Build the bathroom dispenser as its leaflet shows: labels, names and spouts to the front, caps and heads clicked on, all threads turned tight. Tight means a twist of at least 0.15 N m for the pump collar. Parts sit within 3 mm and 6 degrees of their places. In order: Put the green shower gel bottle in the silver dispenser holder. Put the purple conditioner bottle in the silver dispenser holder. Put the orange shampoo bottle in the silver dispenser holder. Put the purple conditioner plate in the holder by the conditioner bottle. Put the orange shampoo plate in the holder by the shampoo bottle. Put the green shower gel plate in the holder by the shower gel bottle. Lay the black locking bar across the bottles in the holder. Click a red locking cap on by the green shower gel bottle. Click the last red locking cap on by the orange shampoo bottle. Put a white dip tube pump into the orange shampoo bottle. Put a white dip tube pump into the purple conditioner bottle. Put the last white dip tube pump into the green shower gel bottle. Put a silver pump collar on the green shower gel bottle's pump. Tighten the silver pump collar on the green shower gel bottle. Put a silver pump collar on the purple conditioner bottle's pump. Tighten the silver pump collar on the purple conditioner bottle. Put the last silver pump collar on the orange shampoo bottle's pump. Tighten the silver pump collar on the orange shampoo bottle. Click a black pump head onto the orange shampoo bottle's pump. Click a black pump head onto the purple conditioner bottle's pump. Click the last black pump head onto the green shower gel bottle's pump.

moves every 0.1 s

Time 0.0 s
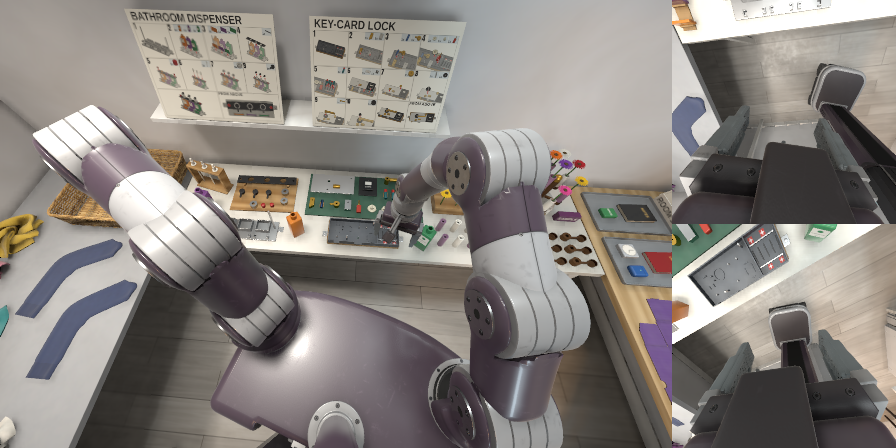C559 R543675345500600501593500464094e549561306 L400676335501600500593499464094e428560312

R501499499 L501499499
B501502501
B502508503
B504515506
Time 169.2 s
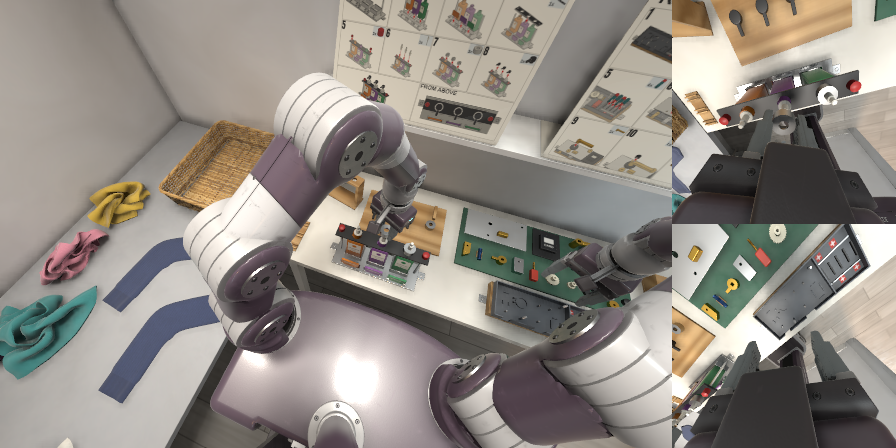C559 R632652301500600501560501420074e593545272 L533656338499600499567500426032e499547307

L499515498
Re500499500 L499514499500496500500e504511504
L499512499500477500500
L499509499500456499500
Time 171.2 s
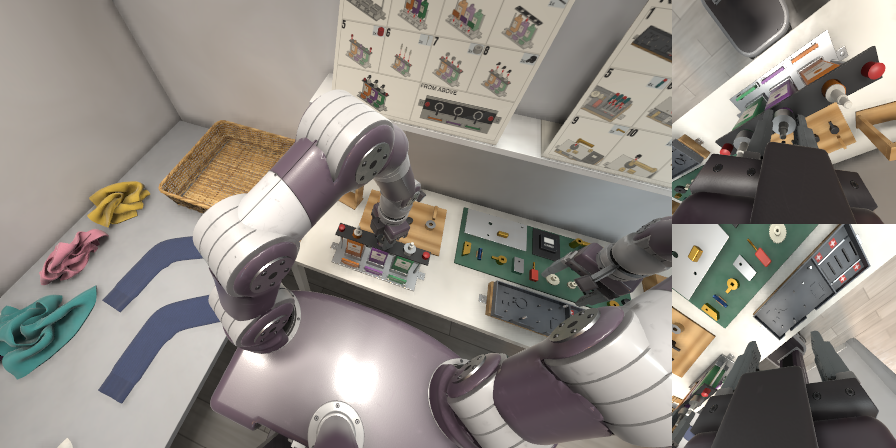C559 R632652301500600501560501420074e593545272 L533667337500600500465500594032e503553310

L499500499500559500500
L499500499500561500500
L499500499500562500500
L499500499500561500500
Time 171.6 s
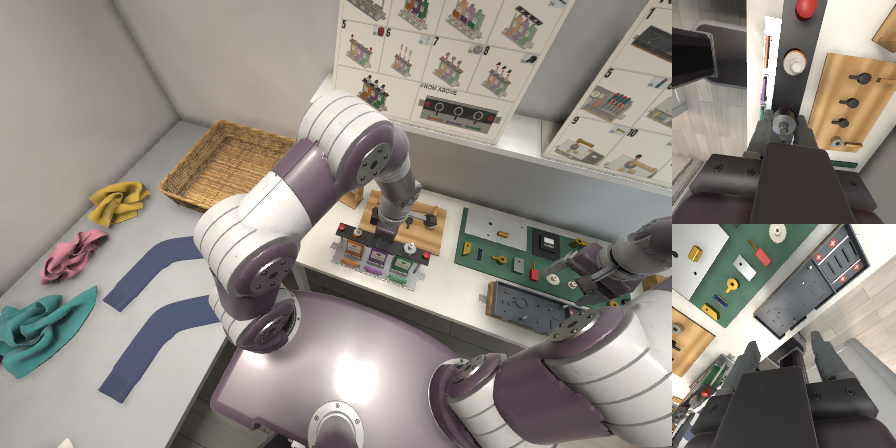C559 R632652301500600501560501420074e593545272 L533667337499600500549500587032e504554311

L499500499500561500500
L499500499500562500500
L499500499499562500500
L499500499499561500500
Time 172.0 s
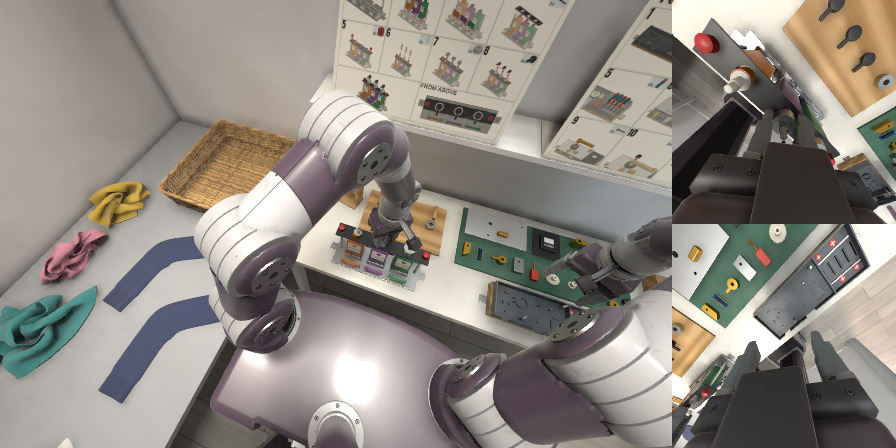C559 R632652301500600501560501420074e594545272 L533667337499600500598501517032e504554311

L499500499500561500500
L499500499500562500500
L499500499500562500500
L499500499499562500500
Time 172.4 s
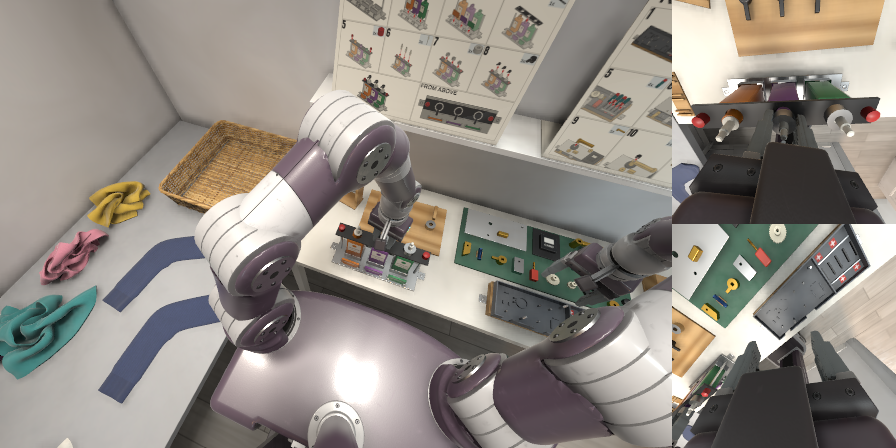C559 R632652301500600501560501420074e594545272 L533668337499600500576501434032e504554311

L499500499499562500500
L499500499499561500500
L499499499500561500500
L499499499500561500500
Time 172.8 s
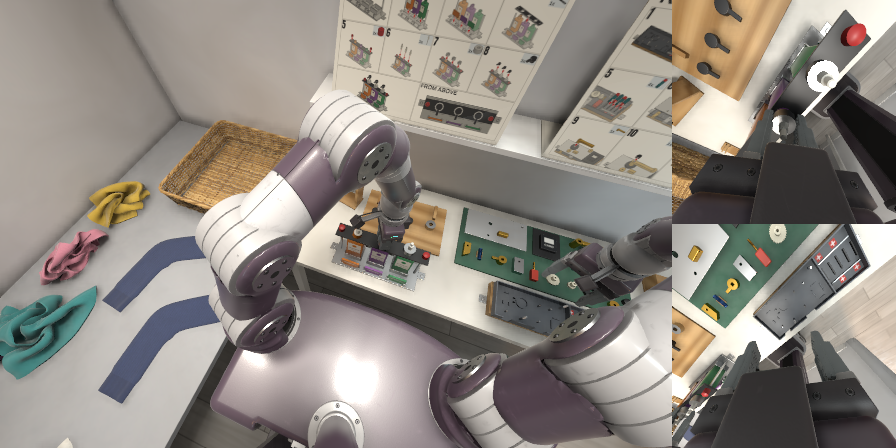C559 R632652301500600501560501420074e593545272 L533668337499600500496500400032e504554311

L499499499499562500500
L499500499499562500500
L498500499500561500500
L498499499500561500500
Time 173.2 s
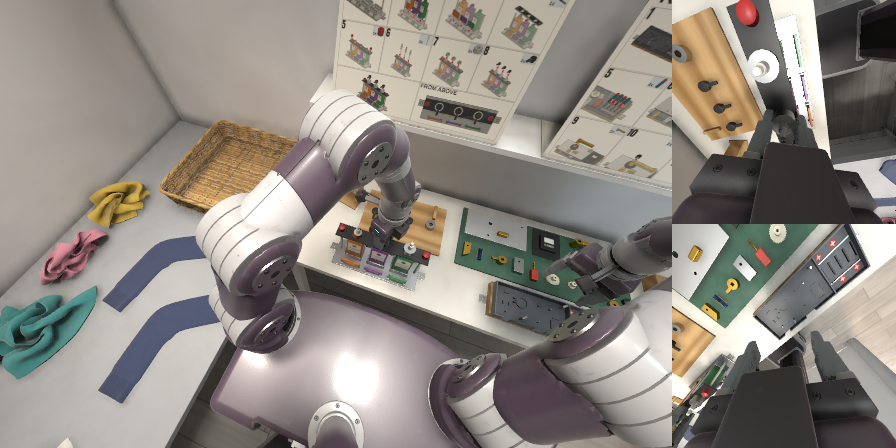C559 R632652301500600501560501420074e593545272 L533668337499600500420500440032e504554311

L499499500500561500500
L499500500500562500500
L499499500500562500500
L499499499500558500500
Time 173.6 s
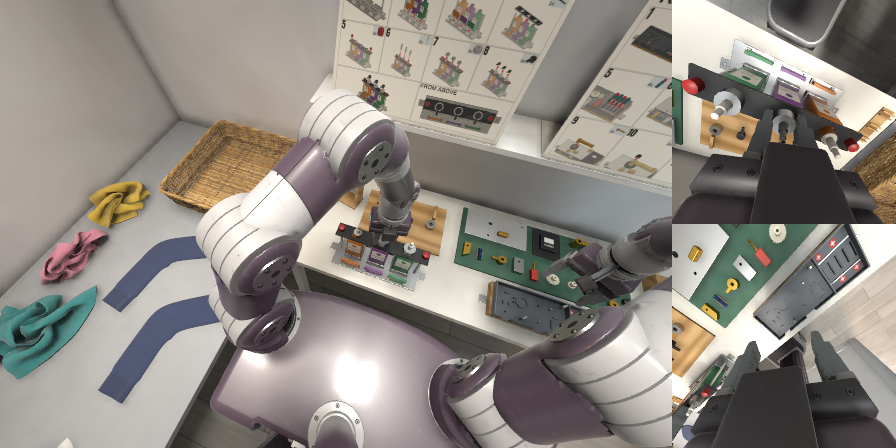C559 R632652301500600501560501420074e593545272 L533668337500600500403500524032e504554311

L499499499500537500500
hold
hold
hold
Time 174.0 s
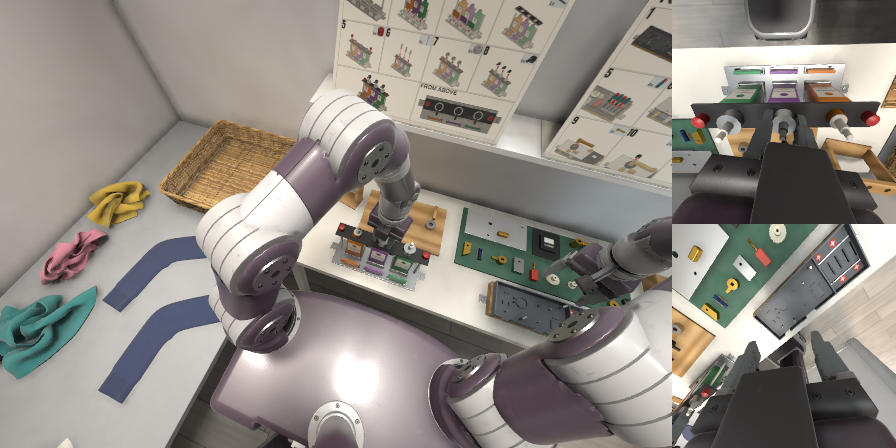C559 R632652301500600501560501420074e593545272 L533668337500600500416500554032e504554311

L499499499500501500510
L499499499500501500508
hold
hold
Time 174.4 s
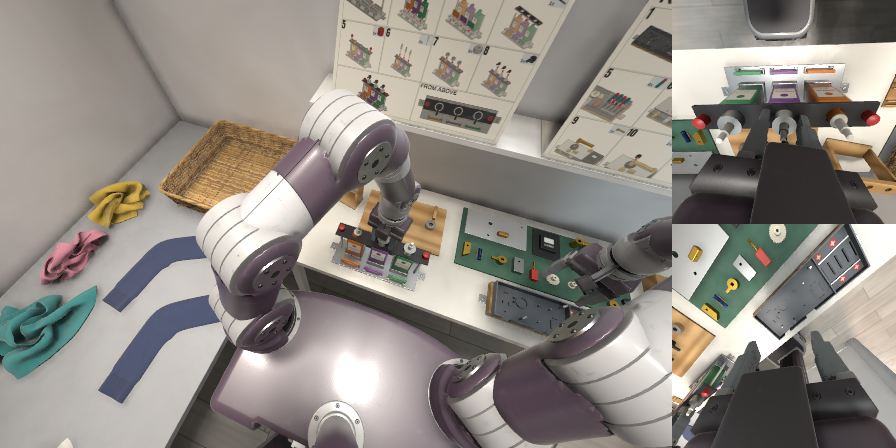C559 R632652301500600501560501420074e593545272 L533668337500600500416500555040e504553311

L499500500500486500500
L499500500500463500500
L499499500500445499500
L498499499500440499500
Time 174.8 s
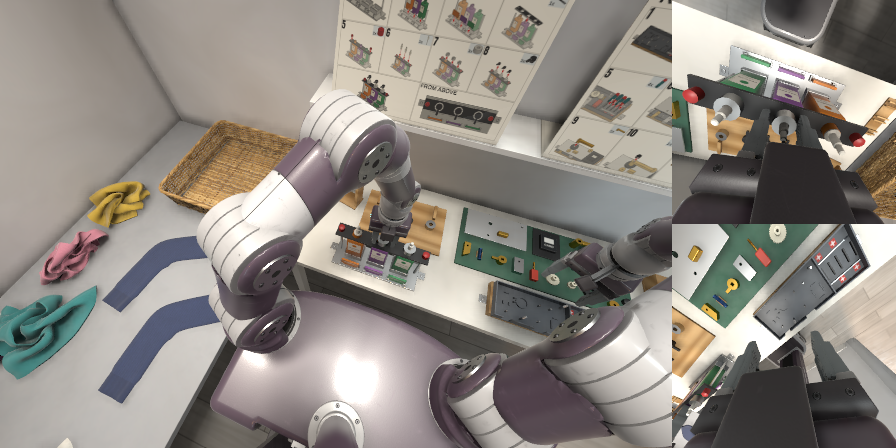C559 R632652301500600501560501420074e593545272 L533668337500600500401500512040e504554311

L498499499500438500500
L498499499500438500500
L499499499500439500500
L499500499500439500500
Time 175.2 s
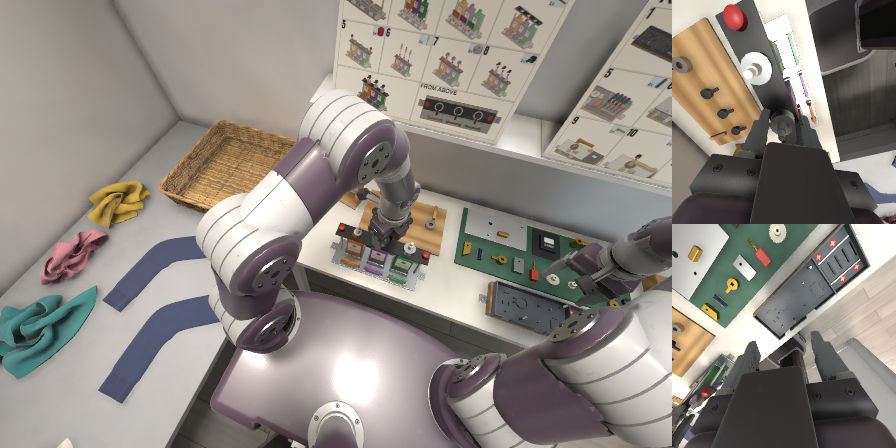C559 R632652301500600501560501420074e593545272 L533668337499600500428500431040e504554311

L499500500500438499500
L499499500500438499500
L498499499500438500500
L499499499499439500500
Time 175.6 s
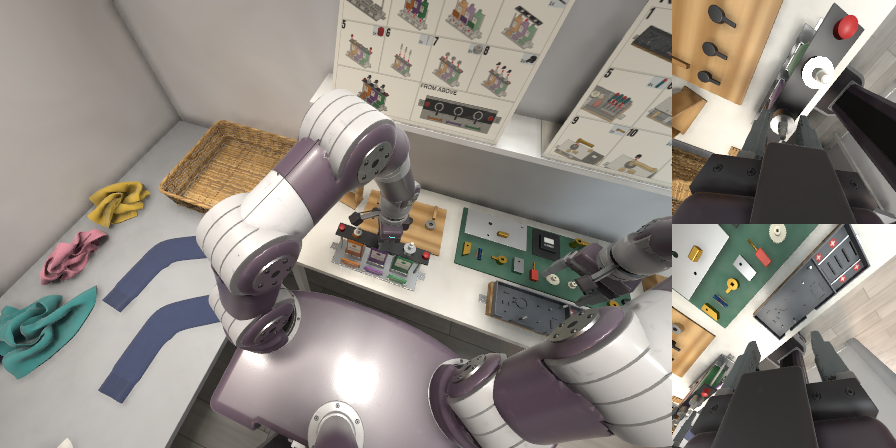C559 R632652301500600501560501420074e593545272 L533668337499600500509500400040e504554311

L499499499500439499500
L499499499500438499500
L499499499500438500500
L499499499500439500500
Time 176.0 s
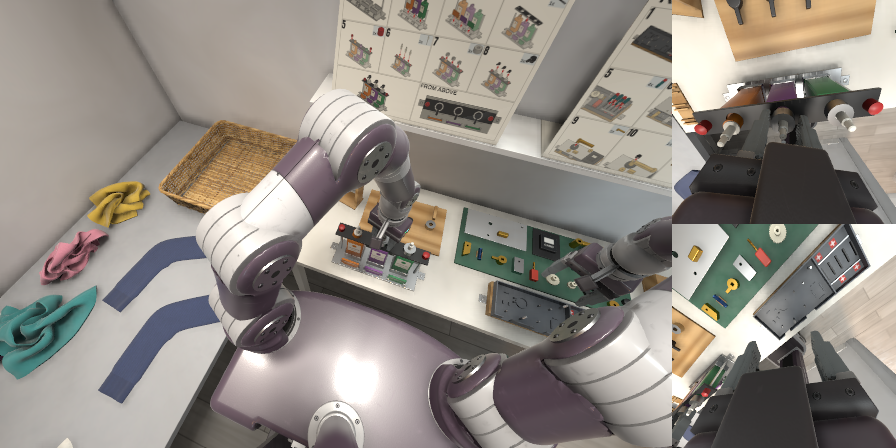C559 R632652301500600501560501420074e593545272 L533668337499600500583500445040e504554311

L499500500500439499500
L499500500500439499500
L499499499500465500460
L499499499500513500500
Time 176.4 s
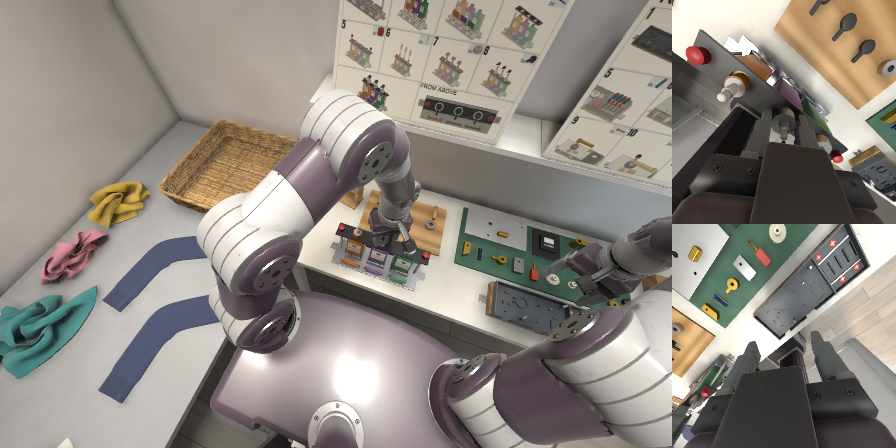C559 R632652301500600501560501420074e593545272 L533668337499600500599501517031e504554311

L499499499500548500500
L499499499500560500500
L499499500500562500500
L499499500500562500500
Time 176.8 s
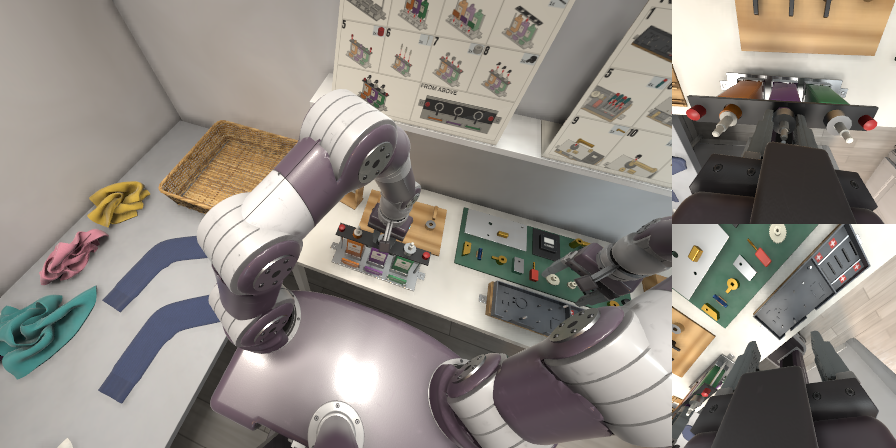C559 R632652301500600501560501420074e593545272 L533668337499600500582501443031e504554311

L499499500500562500500
L499499499500562500500
L499499499500562500500
L499499499500561500500
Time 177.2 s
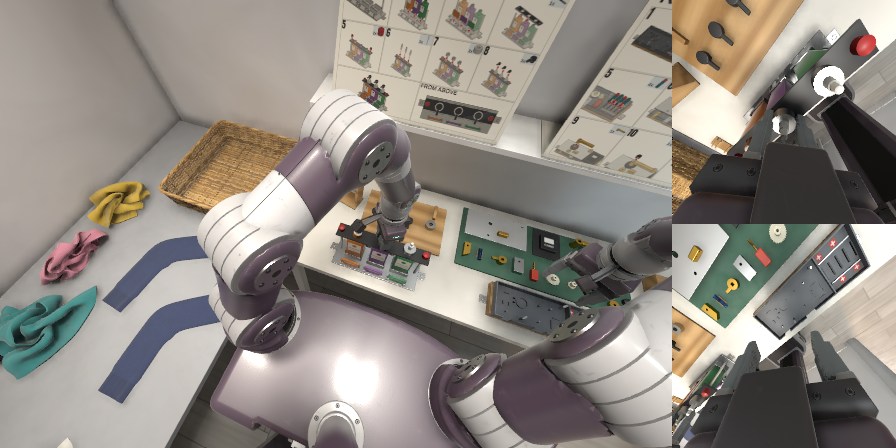C559 R632652301500600501560501420074e593545272 L533668337499600500508500400031e504554311

L499500499499562500500
L499500499499561500500
L499500499500562500500
L499500499500562500500
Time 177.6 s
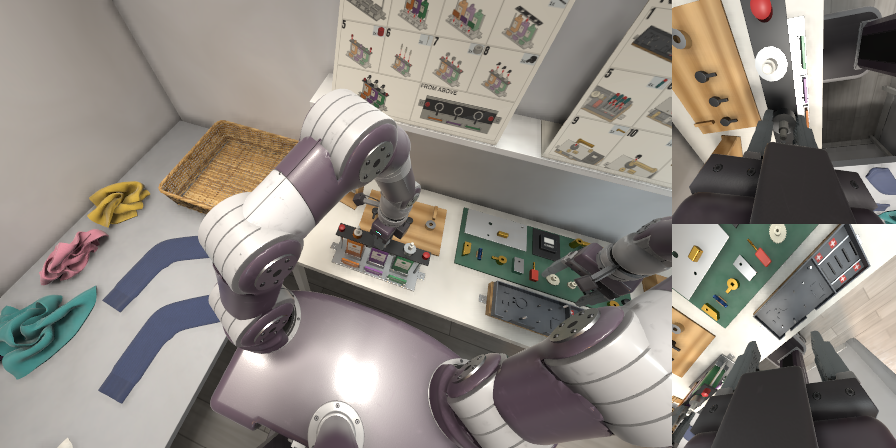C559 R632652301500600501560501420074e593545272 L533668337499600500427500432031e504554311

L499499499500561500500
Re500499500 L499499499500561500500e497503499
L499500499500562500500
L499500499500562500500
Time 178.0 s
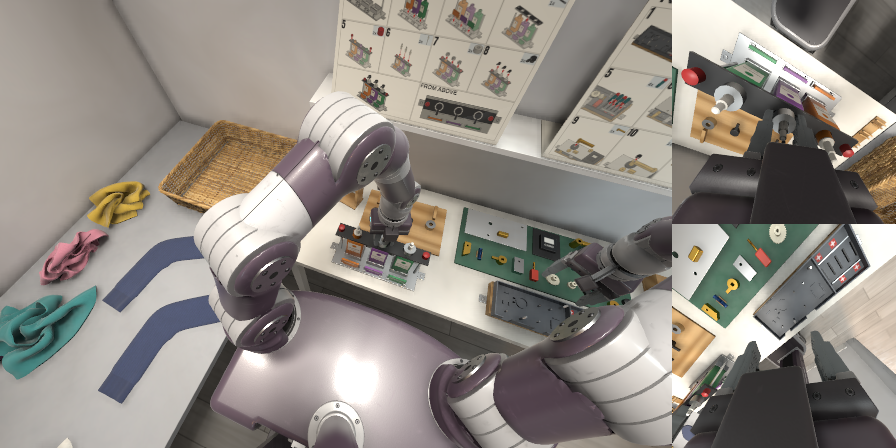C559 R632652301500600501560501420074e593544272 L533668337499600500401499514031e504554311

L499499499499548500500
L499499499499525500500
hold
hold
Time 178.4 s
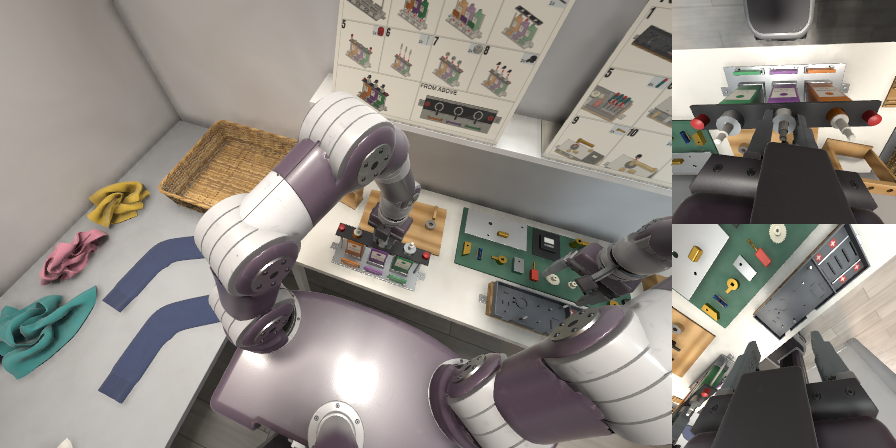C559 R632652301500600501560501420074e593544272 L533668337499600500416500555031e504554311

hold
L498499499500500500510
L498499499500500500508
hold
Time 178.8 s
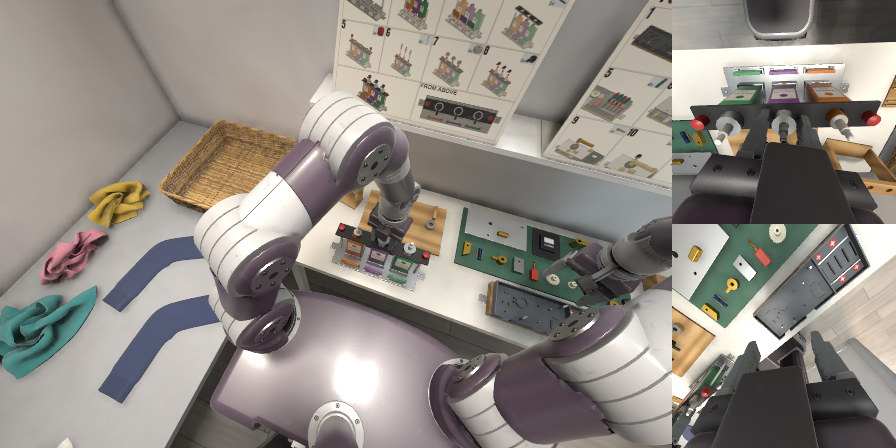C559 R632652301500600501560501420074e593544272 L533668337499600500416499555039e504554311

hold
L499500500500486499500
L499500500500463499500
L499499500500445500500
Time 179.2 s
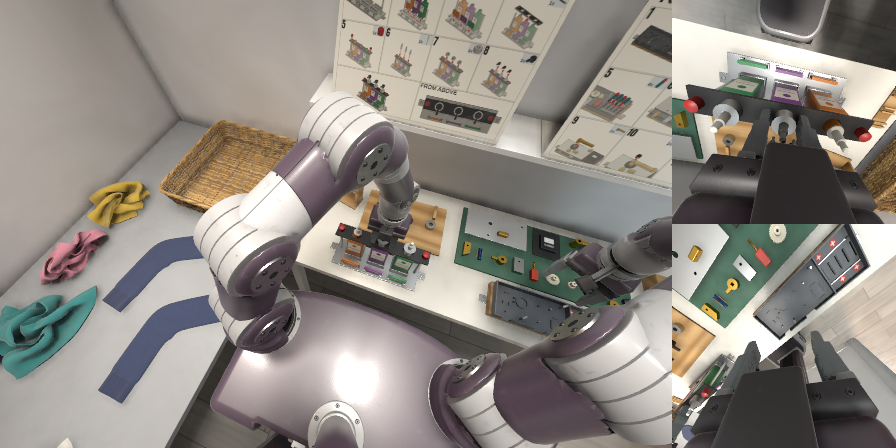C559 R632652301500600501560501420074e593544272 L533668337500600500403500523039e504554311

L499499499500439500500
L499499499500439500500
L498499499500438500500
L498499500500438499500
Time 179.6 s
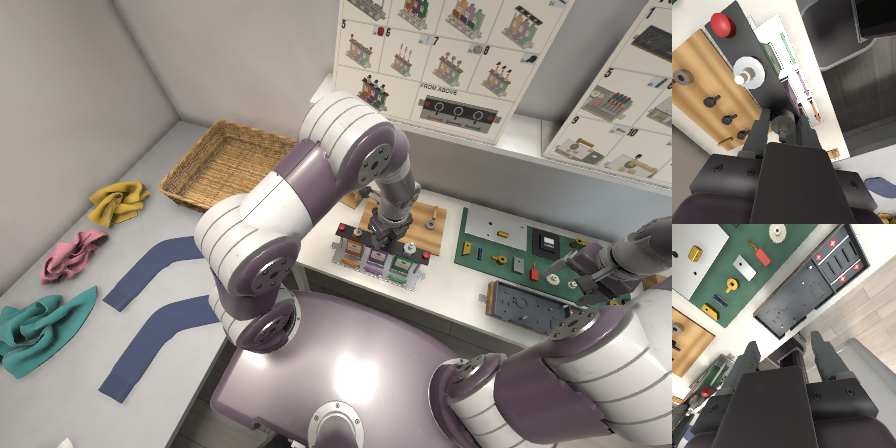C559 R632652301500600501560501420074e593544272 L533668337499600500421499439039e504554311

L499499499500438499500
L499499499500439500500
L499499499500438500500
L499500499500438500500
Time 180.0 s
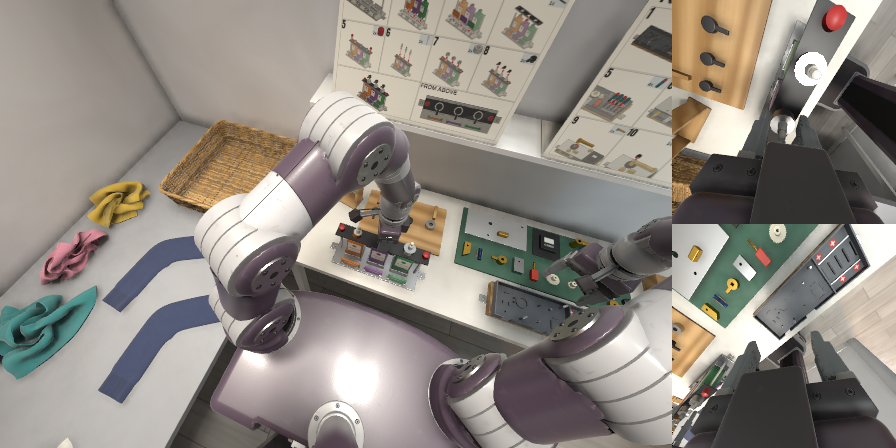C559 R632652301500600501560501420074e593544272 L533668337499600500497500400039e504554311

L499500499500438499500
L499499499500438499500
L499499499499439499500
L499499500499438500500
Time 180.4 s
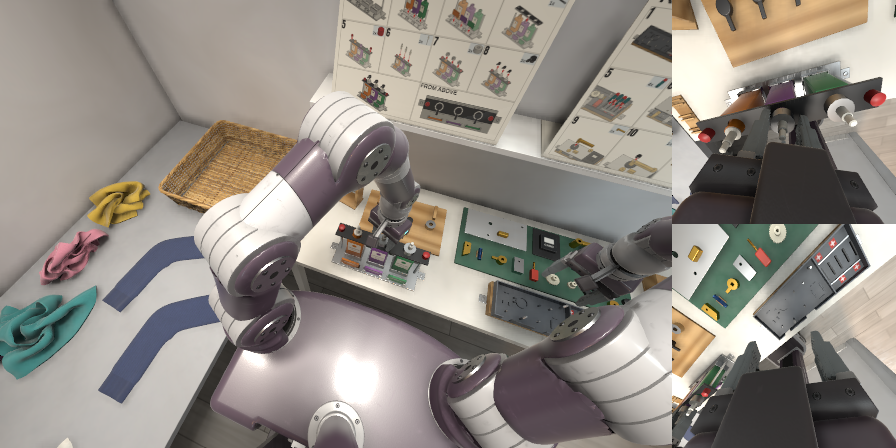C559 R632652301500600501560501420074e594544272 L533668337500600499576500435039e504554311

L499499500500439500500
L499499499500439500500
L499499499500439499500
L499500500500438499500
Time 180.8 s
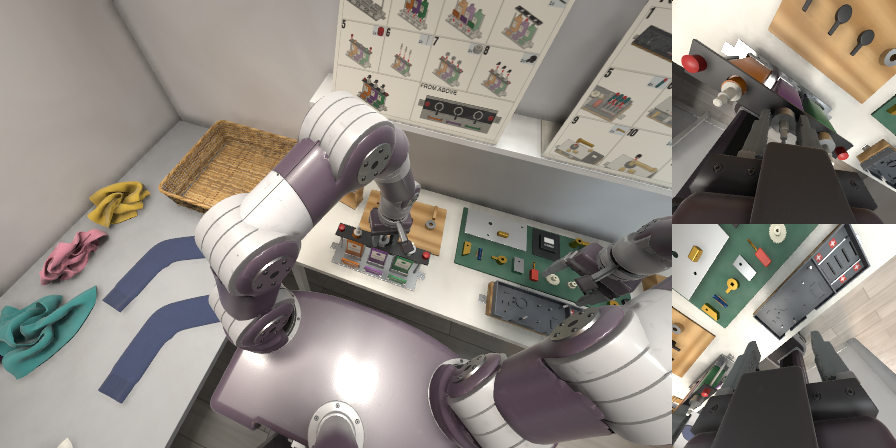C559 R632652301500600501560501420074e593544272 L533668337500600499598500518039e504554311

L499500500500438500500
L499499500500438500500
L499499500500438500500
L499499499500465499461
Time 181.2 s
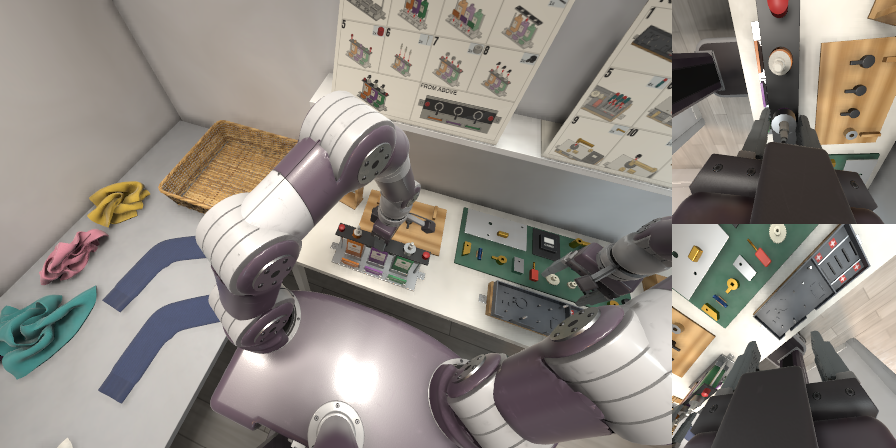C559 R632652301500600501560501420074e593544272 L533668337499600499550501587039e504554311

L499499499500513499500
L498499499501548500500
L498499499501561500500
L499499499500562500500
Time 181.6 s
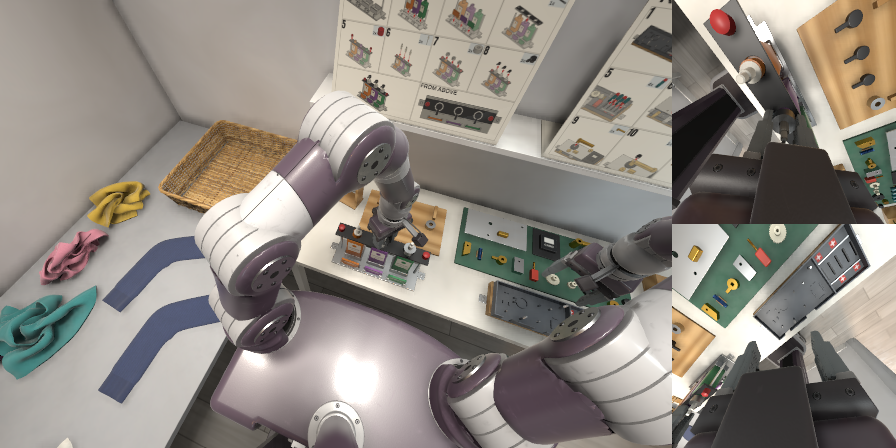C559 R632652301500600501560501420074e594544272 L533668337500600500592500539031e504554311

L499499500500562500500
L499499500500562500500
L499499500500561500500
L499499499500562500500
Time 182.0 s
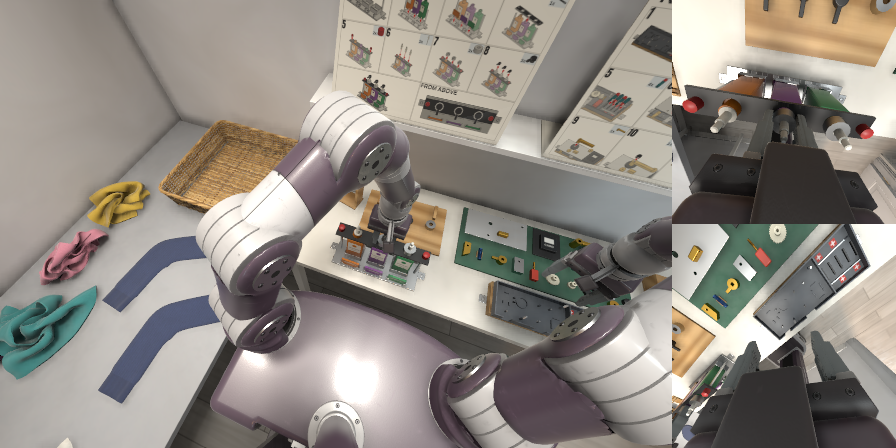C559 R632652301500600501560501420074e594544272 L533669337499600499588501453031e504554311

L499500499500562500500
L499500499500562499500
L499499500500561499500
L500499500500561500500
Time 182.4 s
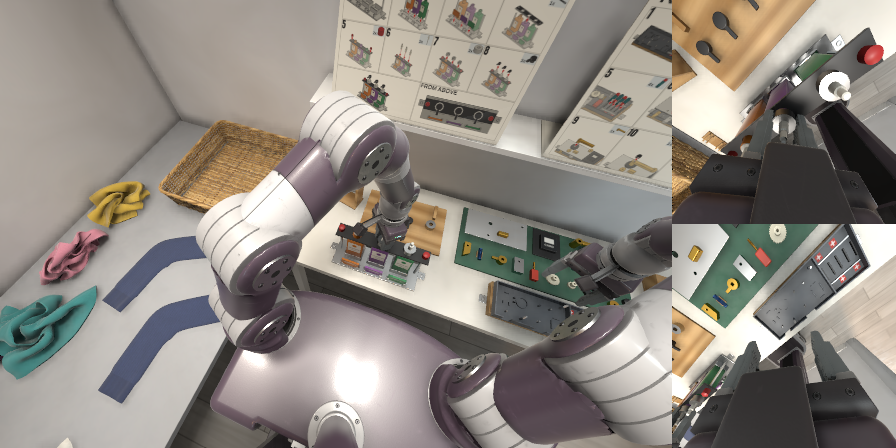C559 R632652301500600501560501420074e594544272 L533669337499600500519500402031e504554311

L500499499500561500500
L499499499500562500500
L499499499500561499500
L499499499499562500500
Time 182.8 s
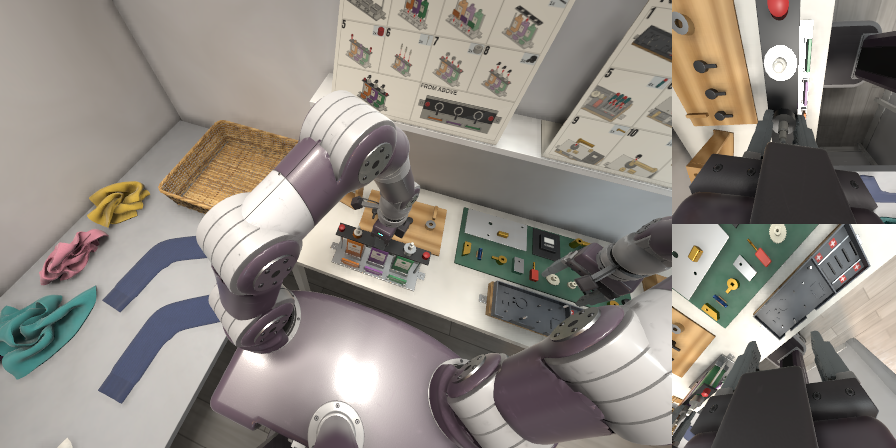C559 R632652301500600501560501420074e594544272 L533669337500600500436500423032e504554311

L499499499500563500500
L499500499500550500500
L498500499500526500500
hold
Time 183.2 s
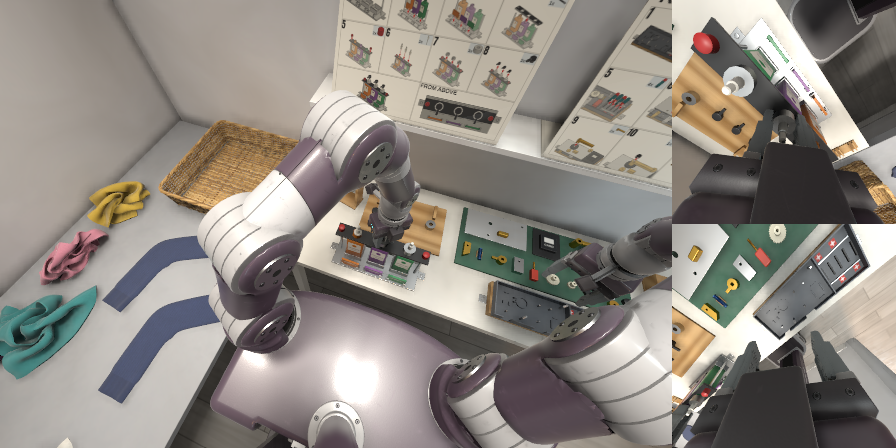C559 R632652301500600501560501420074e593544272 L533669338499600500405499469031e504554311

hold
hold
L499500499500501500510
L499500499500501500508
hold
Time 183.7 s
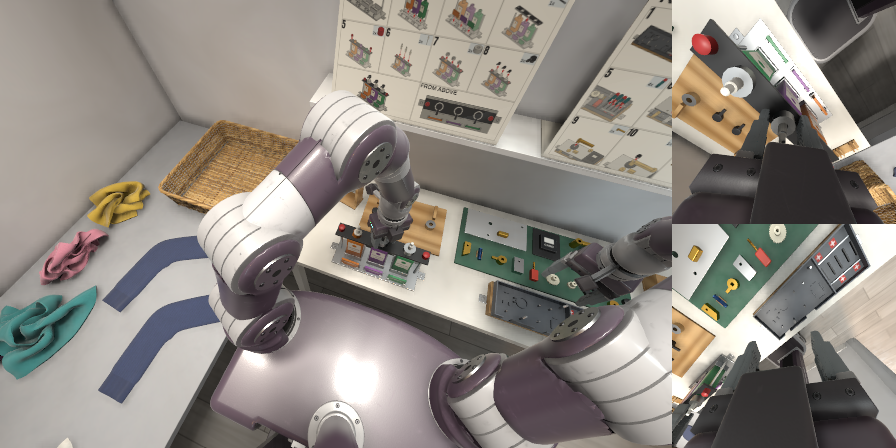C559 R632652301500600501560501420074e593544272 L533669337500600499405499469040e504554311

hold
hold
hold
L498491500
L498481500
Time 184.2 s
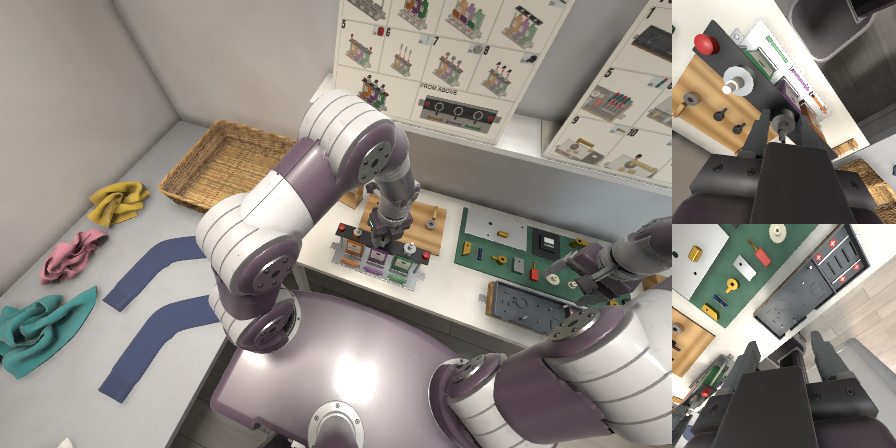C559 R632652301500600501560501420074e593544272 L533667337500600500405499469039e504554311

L499469499
L500462500500499500506
L506467504500496500500
L513479508500490500500
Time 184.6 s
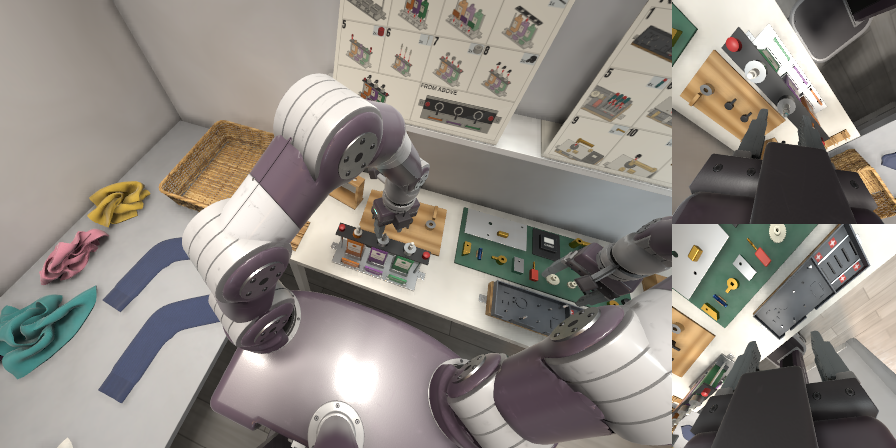C559 R632652301500600501560501420074e594544273 L535654339500600500406500465045e499547307

L522498514499475500500
L528515518498462499500
L533525521498456498500
L535529523499456498500
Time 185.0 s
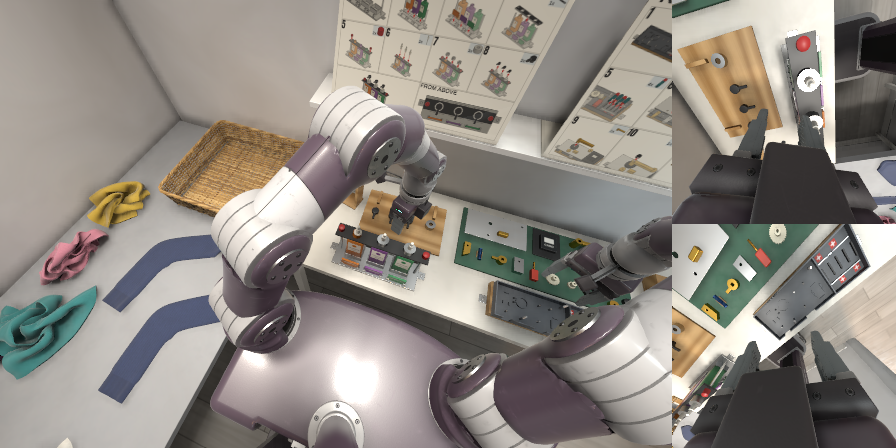C559 R632652301500600501560501420074e593544272 L547660347501600498437499422045e507554313

L536530524499456497500
L536530523500456497500
L537529524500456497500
L537530524501456497500
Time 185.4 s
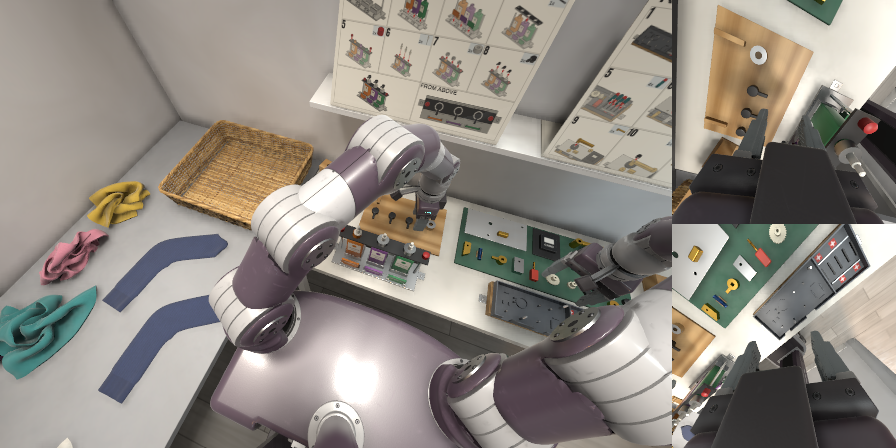C559 R632652301500600501560501420074e593544272 L563672357504600498495499400045e518570321

L537530524501455496500
L536530524502456496500
L531528521502460497500
L525527517502466497500
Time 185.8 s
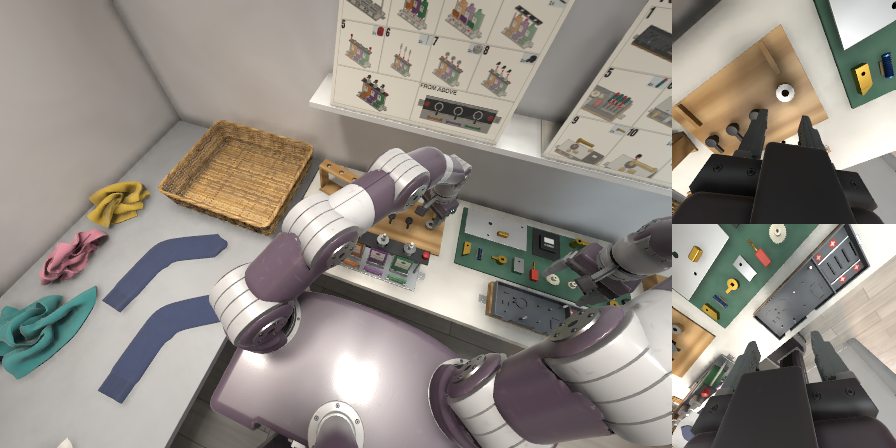C559 R632652301500600501560501420074e593544272 L576685366505600503552500415045e526590326

L516521511502480498500
L508517506501492498500
L503509502
hold
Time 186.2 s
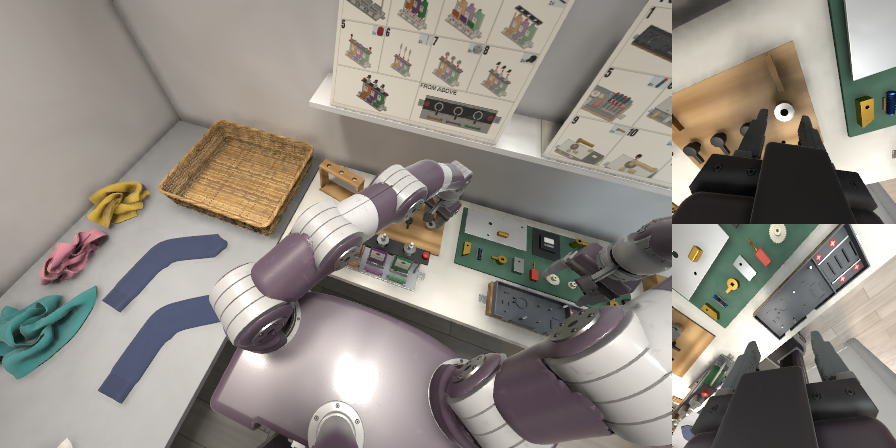C559 R632652301500600501560501420074e593544272 L580691369506600505563500422045e529601327

hold
hold
hold
L499505500
L500512500
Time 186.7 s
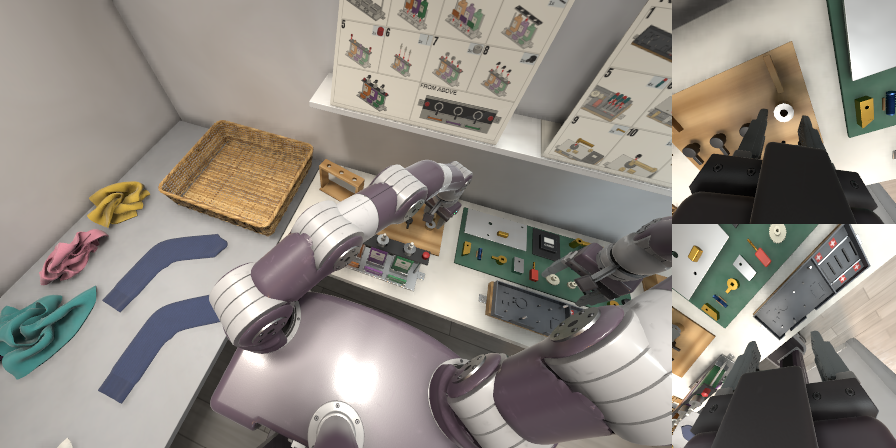C559 R632652301500600501560501420074e593544272 L580691369507600505562500422045e529602328

L500517499
L500517499
L499514499
L498510499
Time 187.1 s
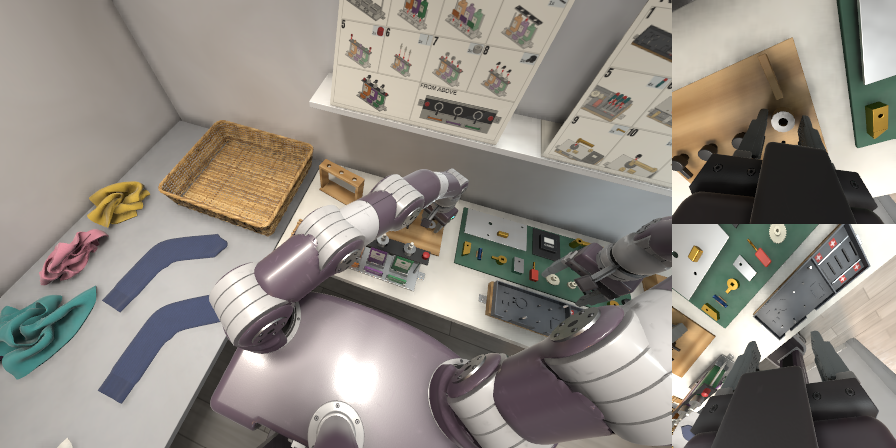C559 R632652301500600501560501420074e593544272 L581699369507600505562500422045e529608328

hold
L499500500
hold
L499499500500500500475
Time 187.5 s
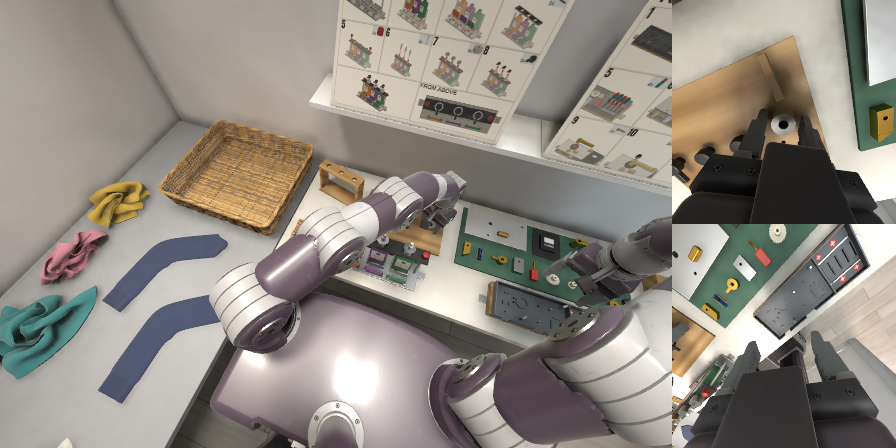C559 R632652301500600501560501420074e593544272 L581700369507600505562500422045e529610328

hold
hold
hold
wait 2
L498491498
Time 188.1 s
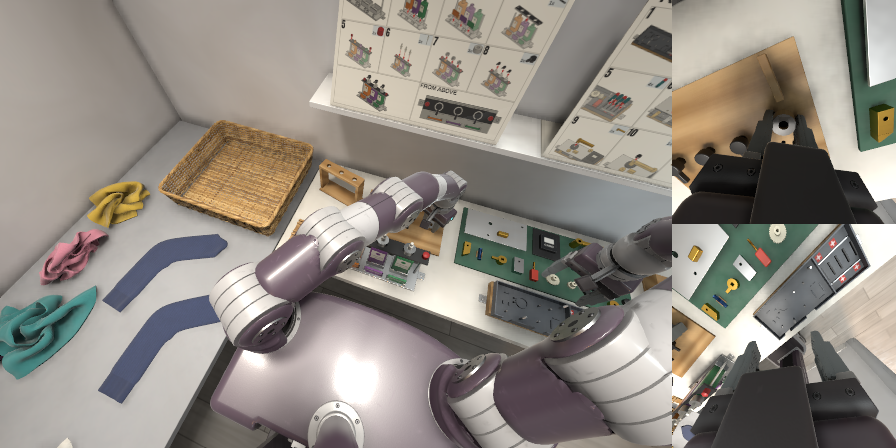C559 R632652301500600501560501420074e593544272 L581700369507600505562500422031e529610328

L494483497
L482475494500498500500
L468473488500496500500
L459470484500495500500
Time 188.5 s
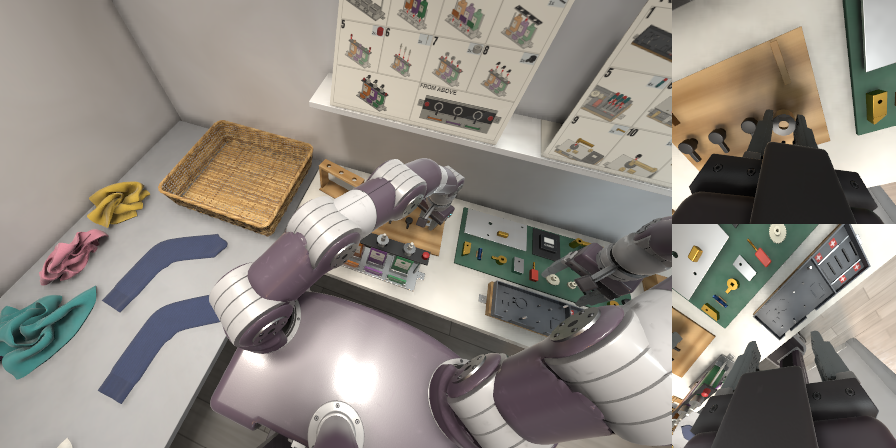C559 R632652301500600501560501420074e593544272 L574692366507600506564500424031e526594327

L455469483499495501500
L453468483499495501500
L454468483499495501500
L454469483499494501500
